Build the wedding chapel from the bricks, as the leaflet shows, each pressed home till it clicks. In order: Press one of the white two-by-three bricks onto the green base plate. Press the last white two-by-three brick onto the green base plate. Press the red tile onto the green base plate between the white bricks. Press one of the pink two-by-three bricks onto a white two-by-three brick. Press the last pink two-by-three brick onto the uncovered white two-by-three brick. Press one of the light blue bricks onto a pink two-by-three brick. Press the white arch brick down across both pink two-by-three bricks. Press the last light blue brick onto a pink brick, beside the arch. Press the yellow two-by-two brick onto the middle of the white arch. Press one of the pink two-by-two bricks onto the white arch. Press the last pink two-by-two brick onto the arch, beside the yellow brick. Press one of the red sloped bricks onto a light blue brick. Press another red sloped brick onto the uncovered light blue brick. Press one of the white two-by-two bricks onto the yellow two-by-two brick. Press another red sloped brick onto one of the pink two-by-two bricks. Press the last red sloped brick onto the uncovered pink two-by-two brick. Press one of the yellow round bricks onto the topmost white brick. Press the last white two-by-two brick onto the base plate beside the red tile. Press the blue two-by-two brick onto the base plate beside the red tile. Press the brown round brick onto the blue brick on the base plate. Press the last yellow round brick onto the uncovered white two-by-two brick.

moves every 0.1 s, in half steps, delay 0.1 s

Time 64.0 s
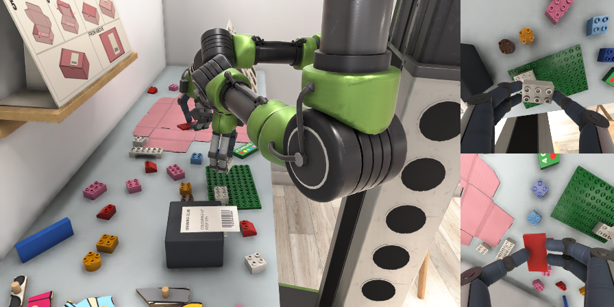C530 R485595463490600501557506418021t500481629i512519630m488519630e587535466 L503604429500600501533500594044t500531645i512470647m488470647e535542335

R606472509497528492500 Lt500498500i500502500
R603488497499528492500 Lt500496500i500503500
R596508480499524492500 Lm500503499
R583524467499520494500 Li500504499
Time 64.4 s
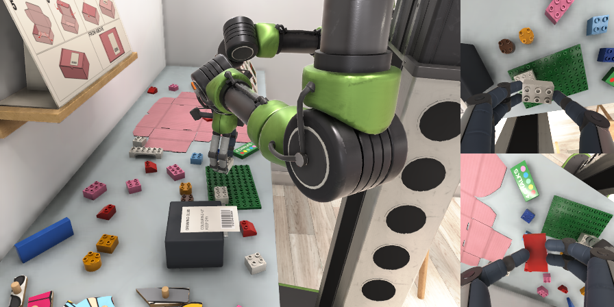C530 R502591464494600500544503410021t500481629i512519630m488519630e596530473 L504604429500600501533500594045t500531646i512470647m488470647e535542335

R568536460498516496500
R556542455500514496500 Lt500497499i500503499
R550544454500512496500 Lt500498500i500502500m500502500
R548544452500510496500 L497502506500496500500
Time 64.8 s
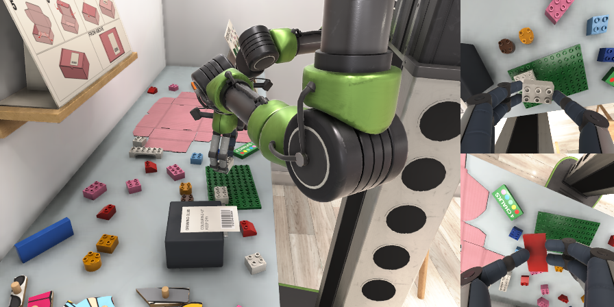C530 R513597458496600501536502407021t500481629i512519630m488519630e593528487 L504604429500600501533500594044t500531646i512470646m488470647e535542335

R548544452498510496500 L496504518498488500500
R548544452498510496500 L493506538498476500500t500497499
R550546452498512496500 L489510559500464500500
R548542454498510496500 L485510579502454500500t500498499
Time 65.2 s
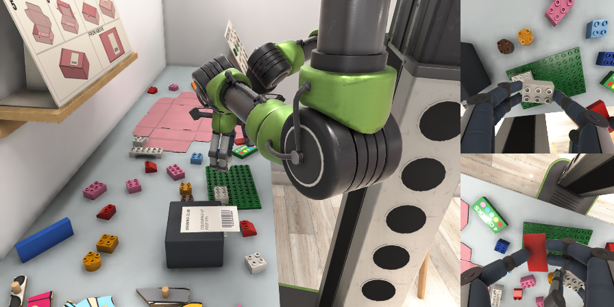C530 R521604450498600500530501405021t500481629i512519630m488519630e582529496 L503604433500600500526500597045t500532646i512470647m488470647e533542338

R542536459500510496500t500506497 L482512587502450500500m500501500
R531526469 L485510583502452500500t500491498i500507498m500506498
R520516482 L486508567500460500500t500481495i500514497m500514497
L492510545500472500500t500472490i500522494m500522494
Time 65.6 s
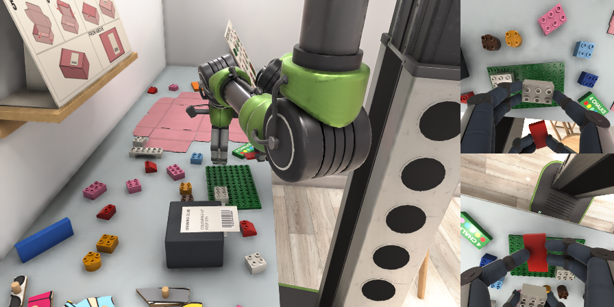C530 R527610444499600501526501403021t500481629i512519630m488519630e572531499 L500606446500600500499500600043t500531645i512470646m488470647e528543349

L496514526t500471489i500523493m500523493
L499518510t500473490
L500518502t500474491
L500514498t500475491
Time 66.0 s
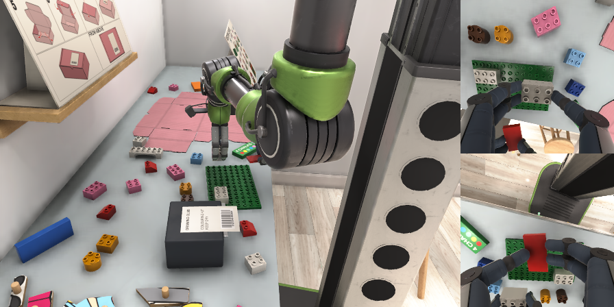C530 R528610444500600501525501403021t500481629i512519630m488519630e572531499 L499609451500600500490500600041t500529644i512471646m488470646e527543352

L500510498i500522494m500522494
hold
hold
hold
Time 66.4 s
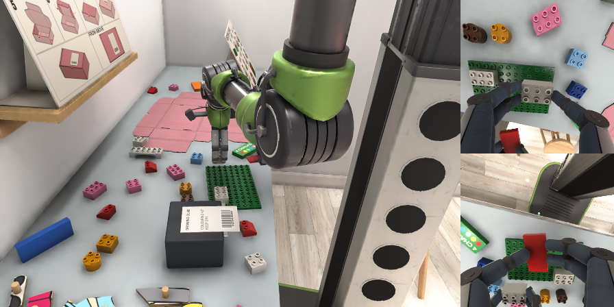C530 R528610444500600500525500403021t500481629i512519630m488519630e572531499 L499611451500600500490500600041t500529644i512471646m488470646e527543352

hold
Lt500476492
hold
R498500498 L500500498m500521494
hold
R498500496
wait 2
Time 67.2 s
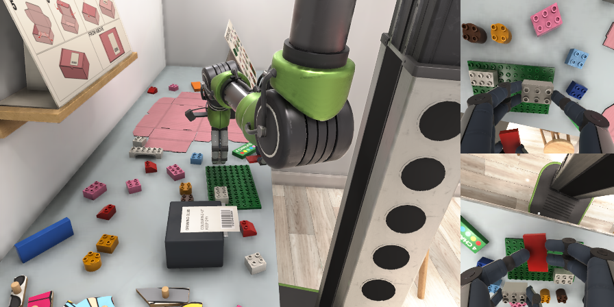C530 R528610444500600500525500403021t500481629i512519630m488519630e572531499 L499611451500600500490500600041t500529644i512471646m488470646e527543352

L500498498
hold
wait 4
L502516496498498500500
L502532496498496502500
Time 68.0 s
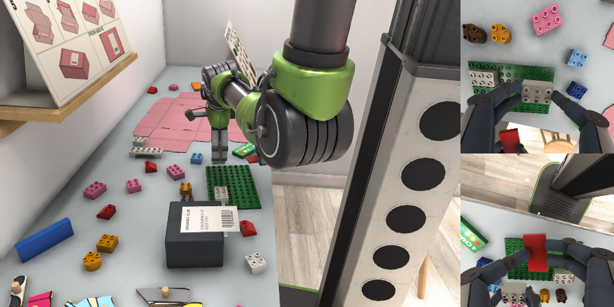C530 R528610443500600500525500403021t500481629i512519630m488519630e572531498 L499611451500600500490500600041t500529644i512471646m488470646e527543352

L502542496
Rt500507496m500497500 L502542498498498502500
L502536498
L500530498
